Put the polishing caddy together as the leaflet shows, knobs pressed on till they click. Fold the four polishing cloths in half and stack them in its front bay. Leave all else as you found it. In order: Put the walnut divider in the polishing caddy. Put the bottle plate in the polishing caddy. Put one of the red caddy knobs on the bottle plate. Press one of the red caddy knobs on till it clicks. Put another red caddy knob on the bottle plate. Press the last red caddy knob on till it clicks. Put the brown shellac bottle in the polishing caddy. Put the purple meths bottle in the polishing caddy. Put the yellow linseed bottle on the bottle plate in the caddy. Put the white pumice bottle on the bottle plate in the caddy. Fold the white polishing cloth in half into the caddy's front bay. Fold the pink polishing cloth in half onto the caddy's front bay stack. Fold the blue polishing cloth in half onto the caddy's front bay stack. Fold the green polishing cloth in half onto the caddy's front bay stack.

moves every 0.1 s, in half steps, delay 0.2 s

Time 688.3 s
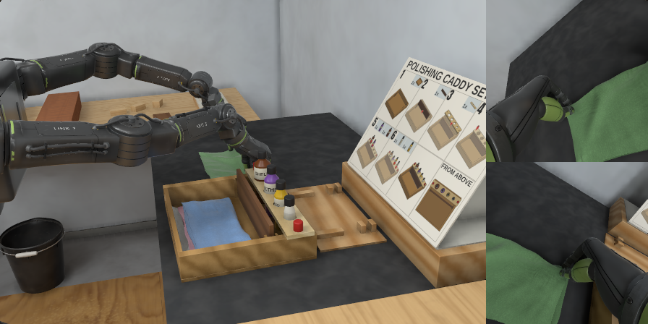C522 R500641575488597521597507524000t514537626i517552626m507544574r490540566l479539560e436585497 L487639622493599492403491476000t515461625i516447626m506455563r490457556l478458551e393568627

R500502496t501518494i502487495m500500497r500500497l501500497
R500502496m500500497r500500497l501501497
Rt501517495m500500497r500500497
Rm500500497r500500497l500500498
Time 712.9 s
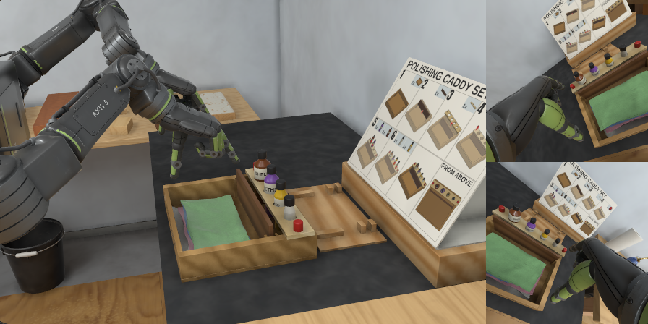C522 R476589471510599506596489524072t515488623i515606624m507543574r490540566l479539560e419566394 L460588535511599500404510476072t515512623i515395624m506457574r490460566l479461559e403528601

R479474476497500499500 L468476518
R481478476 L473480518501500502500
R482482477498500501500 L475480517
R485484480498500501500 L476484515
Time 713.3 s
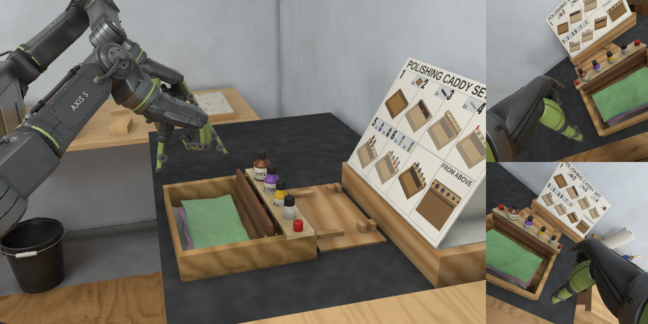C522 R471584465510599505596489524072t515488623i515606624m507543574r490540566l479539560e414564391 L453583539510599501403510476072t515512623i515395624m506457574r490460566l479461559e398526605

R487484484497500499500 L480486513502500499500
R487486486497500499500 L484488513
R489490489 L485490511
R493494494498500501500 L490494507501500502500
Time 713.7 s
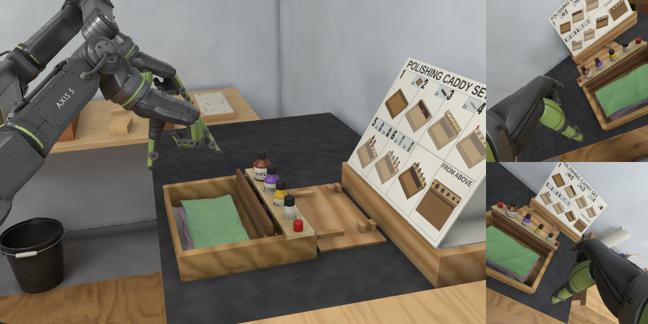C522 R469581461510599503596489524072t515488623i515606624m507543574r490540566l479539560e411564389 L449580542510599502404511476072t515512623i515395624m506457574r490460566l479461559e394525608

hold
hold
hold
hold
